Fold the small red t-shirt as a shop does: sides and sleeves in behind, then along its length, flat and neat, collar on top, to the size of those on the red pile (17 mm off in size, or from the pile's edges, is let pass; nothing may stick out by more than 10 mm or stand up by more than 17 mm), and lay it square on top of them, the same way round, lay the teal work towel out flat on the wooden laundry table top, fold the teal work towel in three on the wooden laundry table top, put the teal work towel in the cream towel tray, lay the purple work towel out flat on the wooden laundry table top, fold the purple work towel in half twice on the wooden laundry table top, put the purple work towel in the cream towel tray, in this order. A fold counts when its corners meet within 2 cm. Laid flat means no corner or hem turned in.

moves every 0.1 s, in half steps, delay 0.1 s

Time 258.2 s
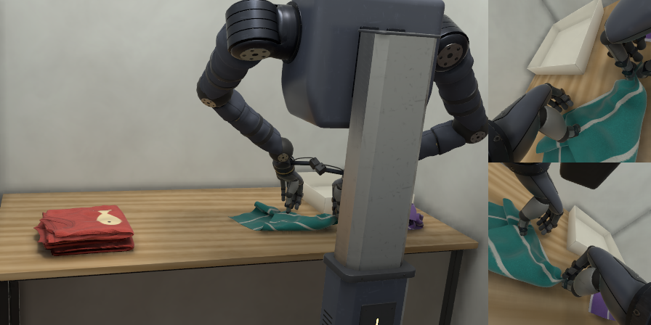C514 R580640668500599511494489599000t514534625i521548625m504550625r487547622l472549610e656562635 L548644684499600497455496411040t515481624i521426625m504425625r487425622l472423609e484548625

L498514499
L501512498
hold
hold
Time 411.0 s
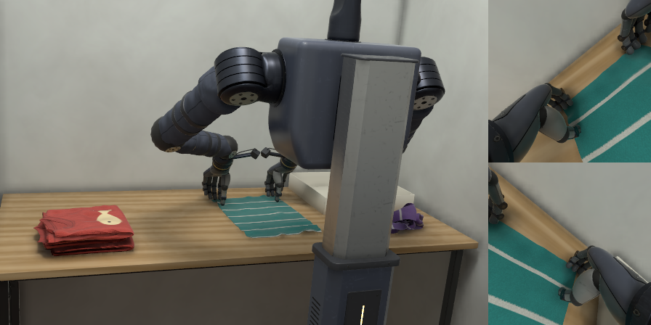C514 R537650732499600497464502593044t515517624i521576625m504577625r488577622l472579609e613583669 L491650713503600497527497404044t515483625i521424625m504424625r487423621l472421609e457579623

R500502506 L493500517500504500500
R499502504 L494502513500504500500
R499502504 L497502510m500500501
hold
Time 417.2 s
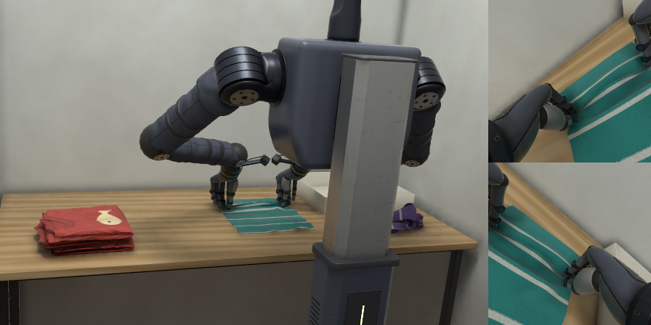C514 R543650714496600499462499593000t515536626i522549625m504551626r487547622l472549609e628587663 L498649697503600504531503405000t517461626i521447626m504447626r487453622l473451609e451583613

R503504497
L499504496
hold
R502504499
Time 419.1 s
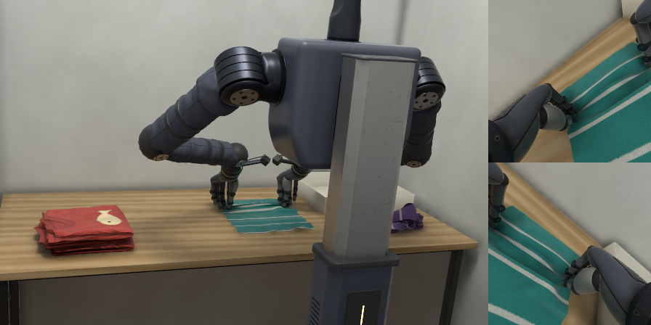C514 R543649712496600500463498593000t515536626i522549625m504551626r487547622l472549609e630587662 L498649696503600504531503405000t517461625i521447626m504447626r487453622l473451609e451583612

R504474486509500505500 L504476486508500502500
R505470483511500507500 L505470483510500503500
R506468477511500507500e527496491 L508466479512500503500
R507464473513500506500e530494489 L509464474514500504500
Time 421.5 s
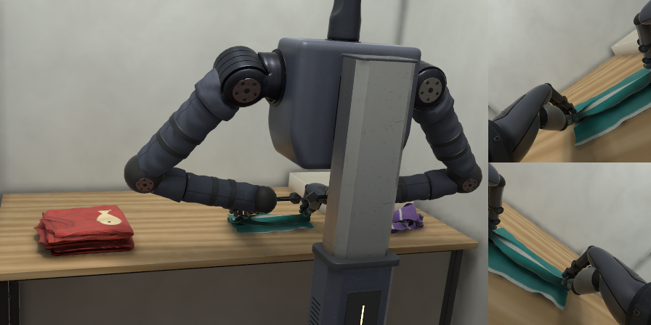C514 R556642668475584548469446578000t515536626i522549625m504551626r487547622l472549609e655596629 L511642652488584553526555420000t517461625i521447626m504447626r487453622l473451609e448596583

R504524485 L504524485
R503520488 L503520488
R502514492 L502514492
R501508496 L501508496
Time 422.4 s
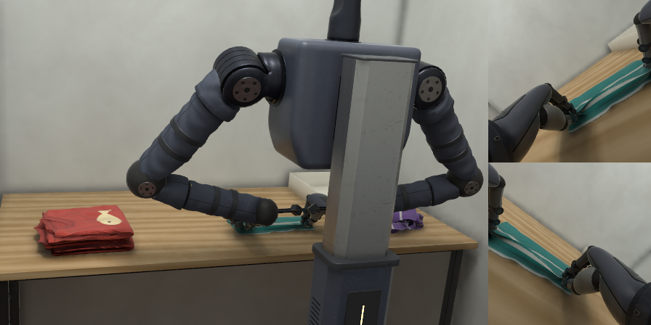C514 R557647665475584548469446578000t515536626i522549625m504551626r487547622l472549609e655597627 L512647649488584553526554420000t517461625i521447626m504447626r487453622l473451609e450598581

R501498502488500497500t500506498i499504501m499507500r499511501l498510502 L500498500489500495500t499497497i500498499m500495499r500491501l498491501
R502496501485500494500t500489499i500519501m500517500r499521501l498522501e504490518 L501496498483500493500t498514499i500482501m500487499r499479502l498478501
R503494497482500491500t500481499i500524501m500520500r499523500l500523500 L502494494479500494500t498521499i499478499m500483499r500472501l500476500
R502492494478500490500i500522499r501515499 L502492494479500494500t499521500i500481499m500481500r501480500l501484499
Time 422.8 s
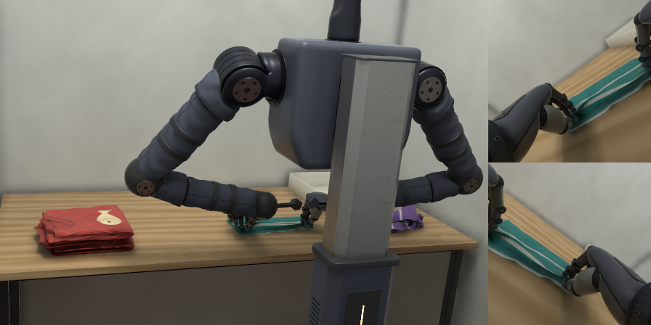C514 R557647665478589541467454582012t515533625i521559627m504562626r487562623l470564611e655596629 L512647648491589545528546416013t515466624i521437627m504439625r487439623l471436611e448597581

R502494494478500490500m500511500r501510499l501509499 L502492492479500494500m500488500r501489498l501491499
R502494492480500490500r501506500l501506499 L503494490477498494500l501494499e494492513
R503496490480500488500 L503498490476498496500r500499499
R502500492478500488500r500502500 L505500491476500496500
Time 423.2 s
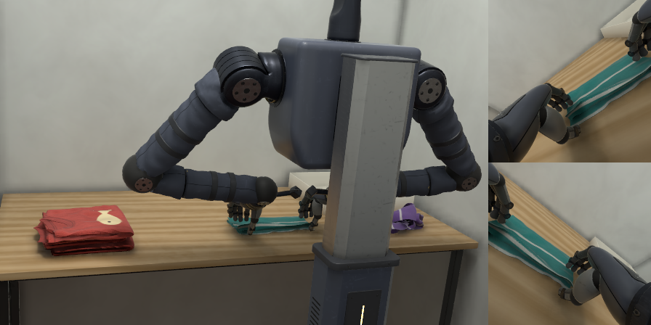C514 R558646662485595526464470588043t515517625i521576626m504576626r488575622l472578609e655594632 L513646645495595530530530409044t515483624i521424625m504424625r487423622l472422609e447595582

R502502492478500490500 L505502491477500494500
R502504492480500490500 L502504492478500496500
R502506494480500488500 L502506492478500496500
R501508496480502488500 L504508495479500494500
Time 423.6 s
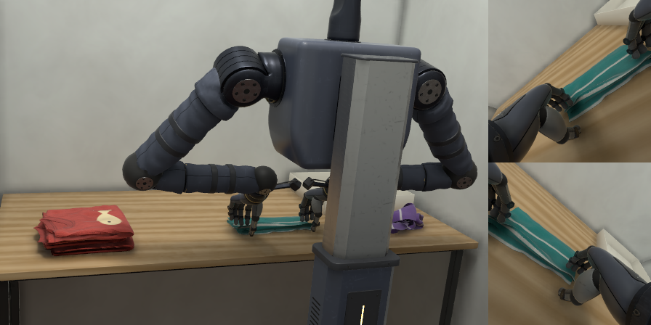C514 R559647660493599511462487592044t515517625i521576626m504577626r487577622l472579609e653594635 L514647643498599513531513406045t515483624i521424625m504423625r487423621l472421609e446595584

R501508496484502491500 L501508496481500495500
R502508494487500494500 L502506494486500496500
R502506494490500497500 L502506492491500495500
R502504494494500498500 Le498496506
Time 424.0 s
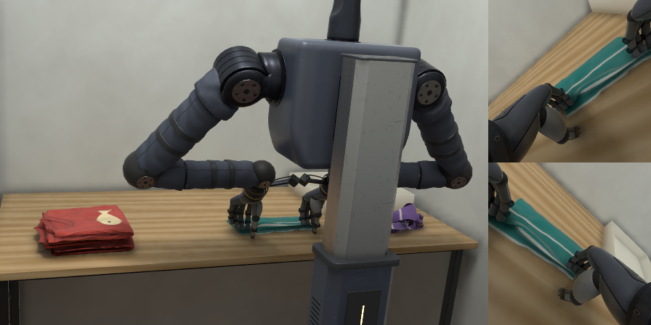C514 R560649659499600499463501593044t515517625i521576626m504577626r487577622l472579609e651595638 L514649641502600500531499405045t515483624i521424625m504423625r487423621l472421609e446594586

R502504494e500496506 L502504494498500499500
hold
hold
R501496498 L500496500
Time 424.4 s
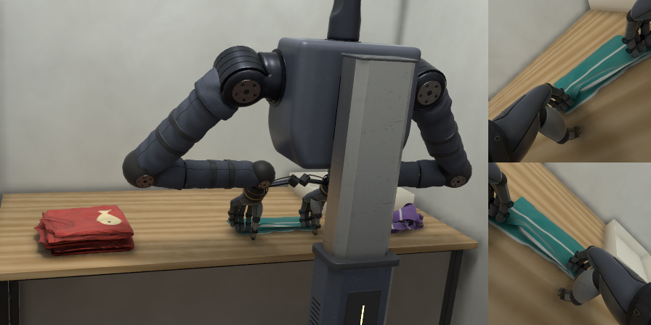C514 R560649658499600498463501593044t515517625i521576626m504577625r487577622l472579609e651594638 L515649640502600499531499405045t515483624i521424625m504423625r487423621l472421609e446594586

R500490500 L500490500
R499480502 L499480502
R499474504 L499474504
R498472506 L498472508
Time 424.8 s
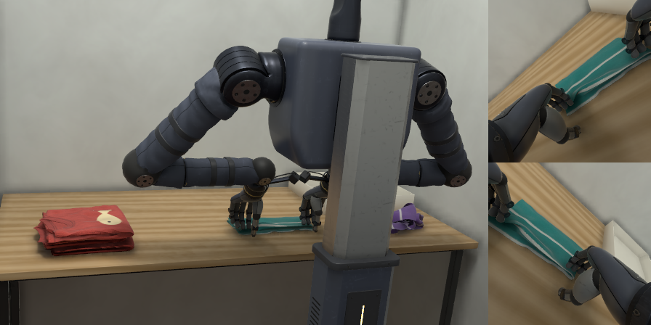C514 R560645658499600498463502593044t515517625i521576626m504577625r487577622l472579609e651594639 L515645641502600499531499405045t515483624i521424625m504423625r487423621l472421609e446593587

R497472510 L495474509
R497478510 L495480509
R498488508 L498486508
hold
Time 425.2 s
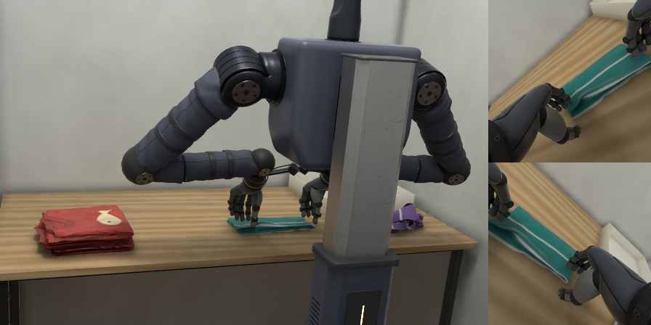C514 R559641660499600498463502593044t515517625i521576626m504577625r487577622l472579609e651593641 L514641643502600499531499405045t515483624i521424625m504423625r487423621l472421609e445592588

R499498502 L499498502
hold
hold
R505498504 L509500505
R513496506499498502500 L518500509500498500500
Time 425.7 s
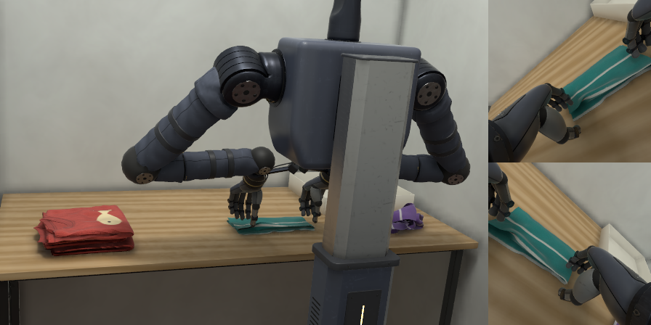C514 R559641660499600498463502593044t515517625i521576626m504577625r487577622l472579609e650593641 L514641643502600499531499405045t515483624i521424625m504423625r487423621l472421609e445592589

R525492509 L529500514
R530490512501498502500 L539500517500496500500e535518530
R532490513501498502500 L541502515e539518533
R532490513499498502500 L539502515500498500500
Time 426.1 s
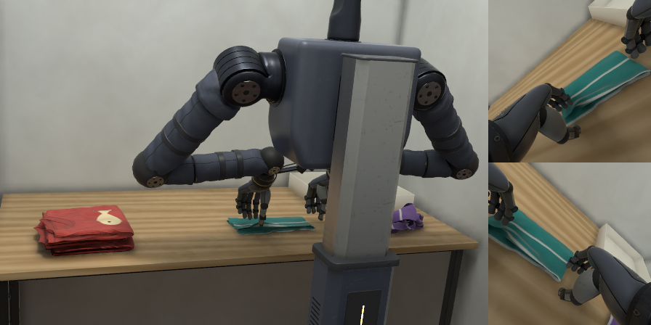C514 R564639663498600498461501592044t515517625i521576626m504577625r487577622l472579609e656589641 L521641646502600499533499406045t515483624i521424625m504423625r487423621l472421609e451595593

R532490513499498504500 L536504512500498500500
R530490512 L535506509500498500500
R525492509499498502500 L529510508
R517494507 L521514506
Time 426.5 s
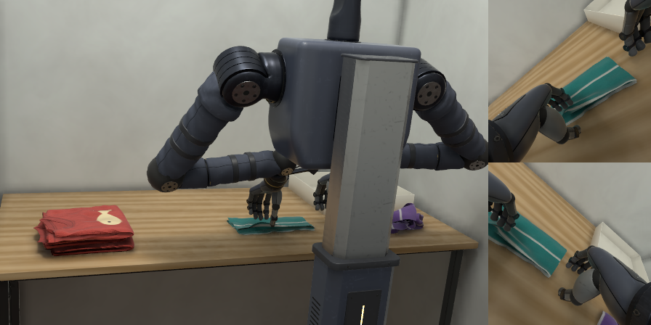C514 R571637665495600498460500592044t515517625i521576626m504577625r487577622l472579609e665580640 L529642649502600499534498406045t515483624i521424625m504423625r487423621l472421609e460600599

R509496505 L510516501
L503516497
L500514492
L501514490
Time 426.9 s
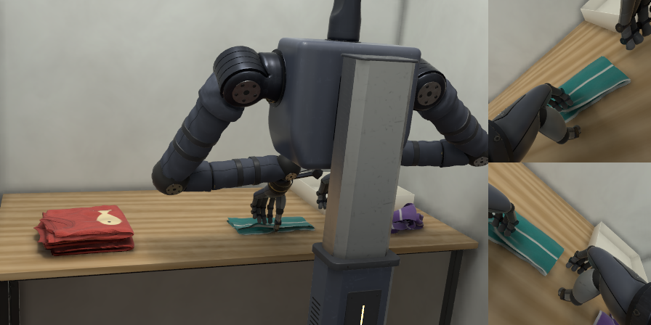C514 R572636666495600498459500591044t515517625i521576626m504577625r487577622l472579609e666578640 L531645649502600499534498406045t515483624i521424625m504423625r487423621l472421609e462601598

L503514490
L504512493
L502510494
L502508494
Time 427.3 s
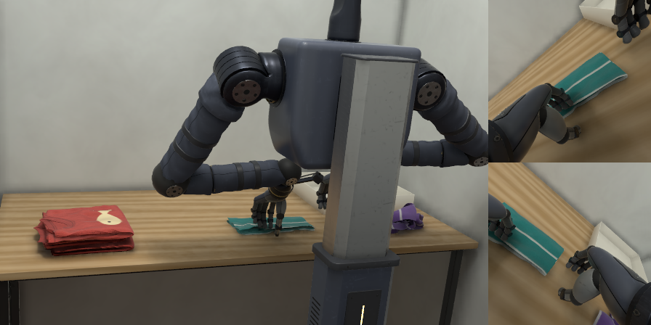C514 R573636666495600498460500591044t515517625i521576626m504577625r487577622l472579609e666578640 L531648647502600499534498406045t515483624i521424625m504423625r487423621l472421609e462602596

R500500500 L501506496e499498504
hold
hold
L500500500
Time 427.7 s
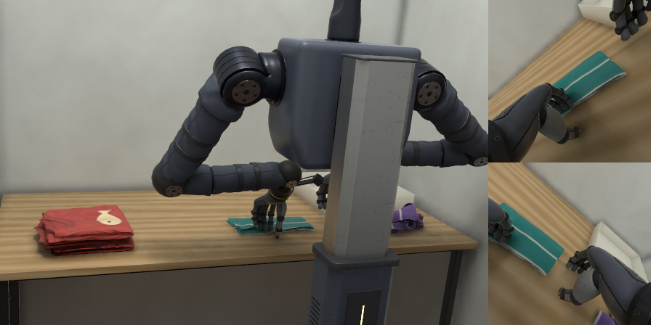C514 R573636666495600498460500591044t515517625i521576626m504577625r487577622l472579609e666578640 L531649646502600499534498406045t515483624i521424625m504423625r487423621l472421609e462601597

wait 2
L500494500
L498486499
L496478499
L494476498
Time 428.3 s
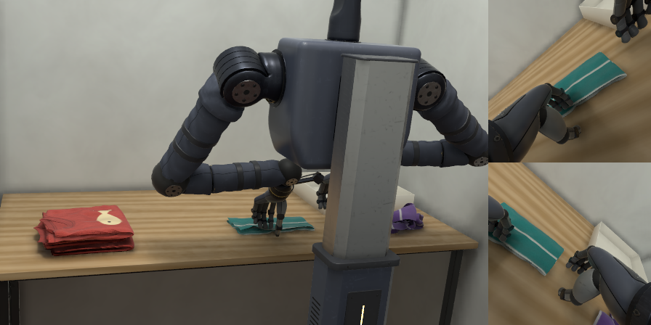C514 R573636666495600498460500591044t515517625i521576626m504577625r487577622l472579609e666578640 L531646646502600499534499406045t515483624i521424625m504423625r487423621l472421609e462601597

L496484499
hold
hold
L496496501t500495500i500504500m500504500r500504500l500505500
L487492501502500501500t500488500i500512500m500512500r500512500l500513500
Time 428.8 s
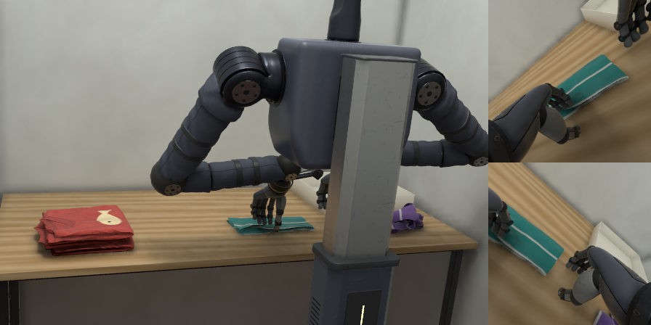C514 R573636666495600498460500591044t515517625i521576626m504577625r487577622l472579609e666578640 L531644646502600499534498406044t515483624i521424625m504424625r487423621l472421609e461601597

L477488502502498501500t500488500r500512500
L470486504504498501500t500499500i500502500m500501500r500505500l500504500
L466488503504498501500t500496499i500502499m500500499r500504500l500503500
L466490503504498501500t500499500i500503500m500504500r500502500
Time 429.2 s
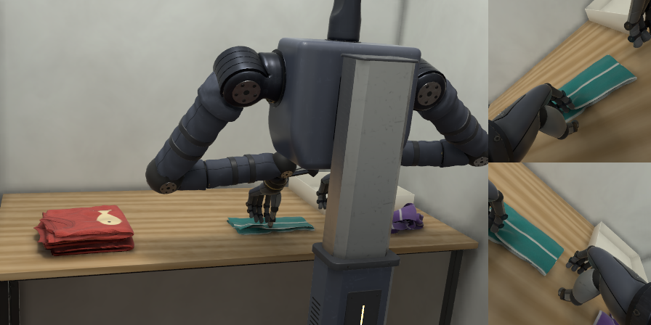C514 R573636666495600498460500591044t515517625i521576626m504577625r487577622l472579609e666578640 L525642647501600501535501406026t515474624i521433625m504432625r487434622l472432609e456598595

L466496501m500504500e474484491
L467502499503496503500t500498501m500504501e474484489
L466506497504496501500t500497500m501500500e475486485
L466508497504496501500t501492498i500504499m500502499
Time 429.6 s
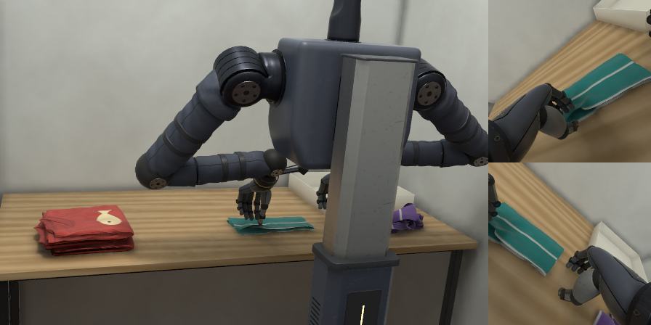C514 R573636666495600498460500591044t515517625i521576626m504577625r487577622l472579609e666578640 L519641647500600503537503407020t515471624i521437625m504436625r487436622l472435609e452596593

L472508497t500498500i500501500m500501500
L484506498502498501500t500501500
L492504500502498501500t499503501
Li500499500
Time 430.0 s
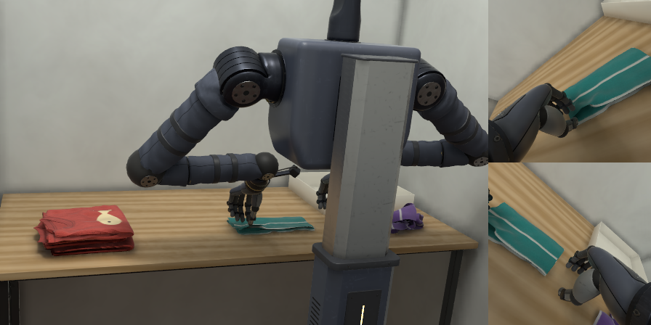C514 R572636666495600498460500591044t515517625i521576626m504577625r487577622l472579609e666578640 L513643646500600505539505408015t515468624i521438625m504437625r487436622l472435609e448594590

hold
hold
L501510498501500502500
L501520498505500504500
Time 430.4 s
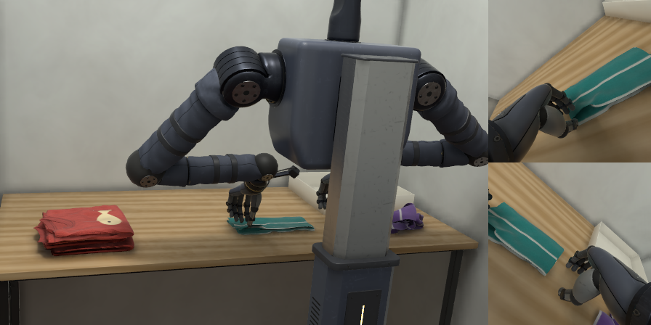C514 R573636666495600498460500591044t515517625i521576626m504577625r487577622l472579609e666578640 L513643647499600506539506408017t515469624i521437625m504437625r487436622l472435609e447594590

L501522498
L502520499
L500518500
L500514500
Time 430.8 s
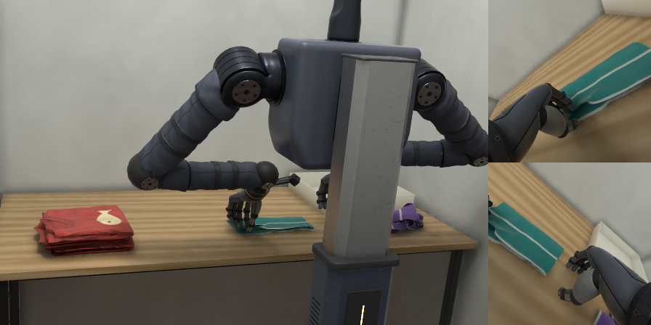C514 R573636666495600498460500591044t515517625i521576626m504577625r487577622l472579609e666578640 L513648646498600508539508408017t515469624i521437625m504437625r487436622l472435609e448595588

L500510500
L500508500
hold
hold
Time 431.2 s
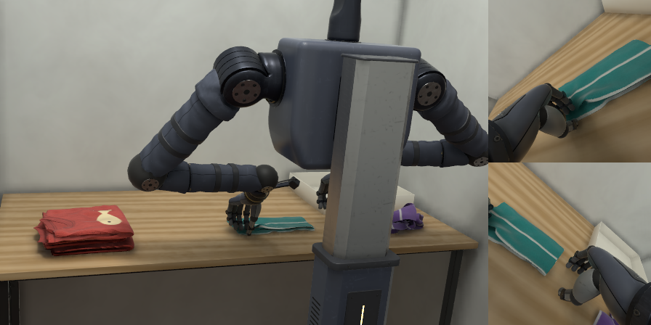C514 R573636666495600498460500591044t515517625i521576626m504577625r487577622l472579609e666578640 L513649647498600509539509408016t515469624i521438625m504438625r487436622l472435609e449596588

L501504498
Lm500498500
Lm500498501
hold
Lt500496500i500503500m500502501r500504500l500504500
L501504498500490500500t500495500i500504500m500504501r500505500l500505500
L499504496500480500500t500495500i500504500r500505500l500505500e518512503
L500504492502478501500t500496500i500504500m500504500r500504500
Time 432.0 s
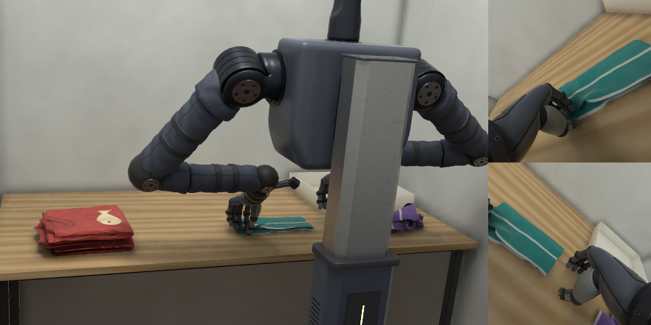C514 R572636666495600498460500591044t515517625i521576626m504577625r487577622l472579609e666578640 L513649647498600509542509410012t515466624i521440625m504439625r487440622l472438609e450597588

L500506492503478503500t501495498i500502499m500501499r500505500l501504500
L502506492503478503500t501488496i499506498m500503499l501504500
L502504492501480502500t502484494i499508497m500504499r500503500l500504500
L502504494500488500500r500502500l500502500
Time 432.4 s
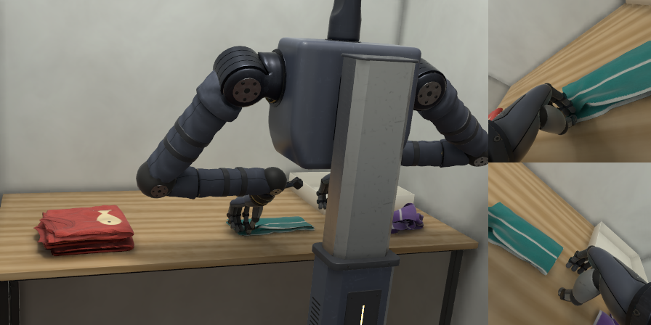C514 R573636666495600498460500591044t515517625i521576626m504577625r487577622l472579609e666578640 L513650646495599511555512418001t516459623i521444624m504442624r487445622l473443609e455600588

L499504498500496500500
Lt500506503i500498501m500497502
Lt501500501i500501500m500499501
Lt500508503i500499501m500498502r500496500l500496500
Lt500501500i500501500m500499501r500501500l500501500
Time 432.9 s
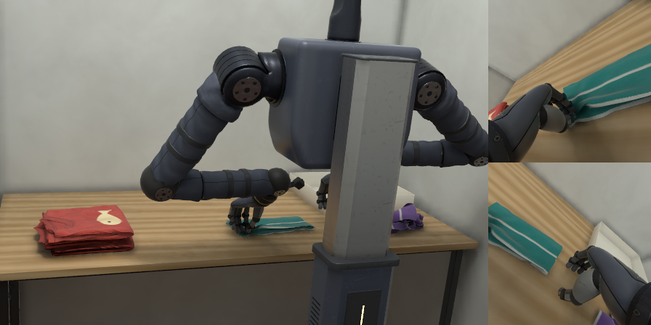C514 R573636666495600498460500591044t515517625i521576626m504577625r487577622l472579609e666578640 L513650645494599511560513421000t515456623i521445625m504445624r487447622l473445609e457601587

L498502499t501495498i500503499m500501500
L498496499t501495498i500502499m500500501
L498490499t500498500i500501500
L500480500i500501500
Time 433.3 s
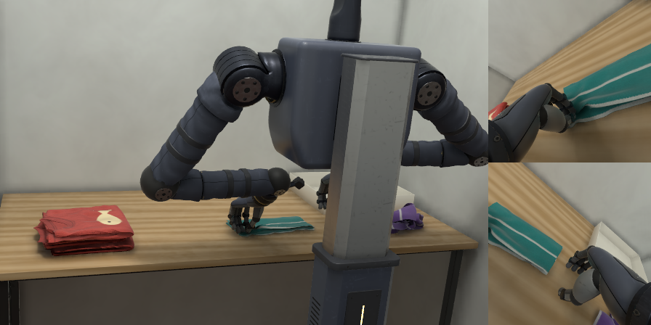C514 R573636666495600498460500591044t515517625i521576626m504577625r487577622l472579609e666578640 L513649645494599511560512421000t516456622i521445625m504445624r487448622l472446609e456601587

L500472500t500507502i500499501m500499501r500495500l500495500
L500480500
Lt500505501m500499500
L500500500l500499500
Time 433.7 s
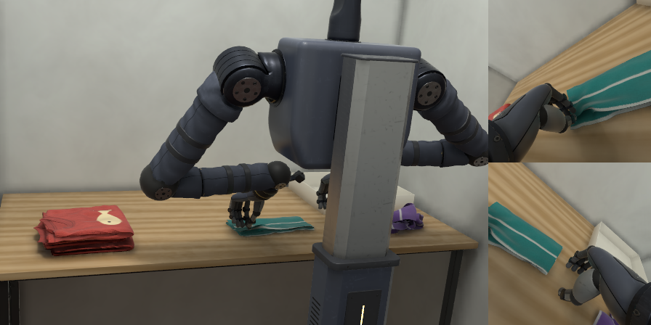C514 R573636666495600498460500591044t515517625i521576626m504577625r487577622l472579609e666578640 L513645645494599511560512421002t515461624i521444626m504444626r487444622l472442609e456601588

hold
R498500501t500505500i500495500m500495500r500495500l501495500 Lt500504500i500496500m500496500r500496500l500496500
R491500510t500506500i500494500l501494500 L503496497t500512500i500488500m500488500r500488500l500489500
R482500520499498498500t500506500i500494500m500495500r500495500l500494500 L508492494498504499500t500520500i500481500m500485500r500482500l500482500e498496508
R466500534t500505500i500494500m500495500r500495500l500495500 L513488489495508496500t500516500i500484500m500484500
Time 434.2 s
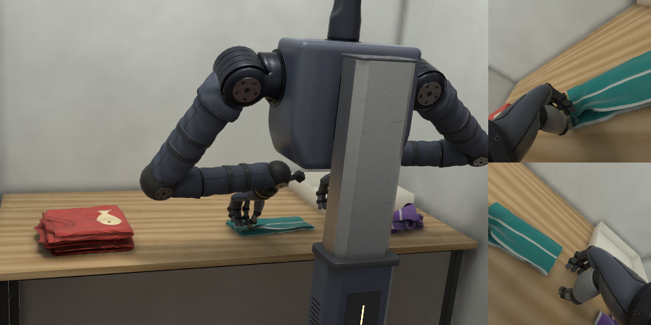C514 R571636667495600498459500591035t515522625i521571626m504572625r488572622l473574609e664580642 L513644644494599511559512421018t515470624i521436626m504436625r487435622l472434609e456601588

R451500545497498495500t500505500i500494500m500495500r500495500l500495500e446526539 L516484486495510496500r500491500l500491500
R441498542496498493500t500505500i500494500m500495500r500495500l500495500e434530544 L520486487495510496500m500495500
R439498535497498495500t500505500i500494500m500495500r500495500l500495500e431528539 L524490488493512496500
R437502526499498498500t500505500i500494500m500495500r500494500l500495500 L523492490493512496500
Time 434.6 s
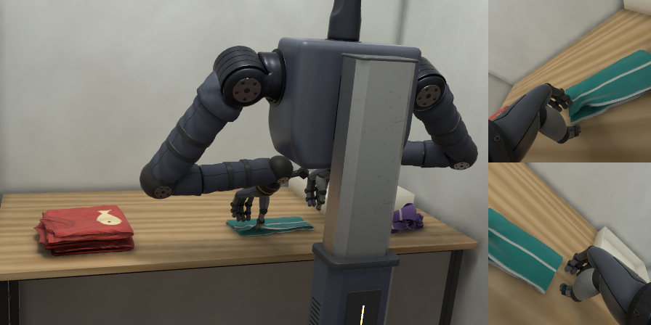C514 R561636676500600495458504591023t515527625i521564626m504566626r488566622l472568609e651586650 L517642641497600507554507416044t515482624i521424626m504424625r487423622l472422609e456601589

R435506520t500505500i500494500m500494500r500494500l500495500 L523494492493510496500
R432510513t500505500i500493500m500494500r500494500l500495500 L524500494493512496500
R430514506t500506500i500493500m500494500r500494500l500495500 L526504497495512496500
R427520501t500506500i500493500m500494500r500494500l500495500 L525510499495512496500
